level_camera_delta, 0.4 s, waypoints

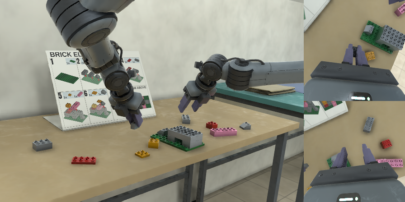R 149 270 1102, -28 78 56, 90 0 44, 47. L -34 297 983, 30 78 55, 88 0 -48, 14. Base. Camera 367, 1 23 97, 100 -6 0

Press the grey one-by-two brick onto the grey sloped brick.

R507511588499533500500 L578497550500524500486 B500500500
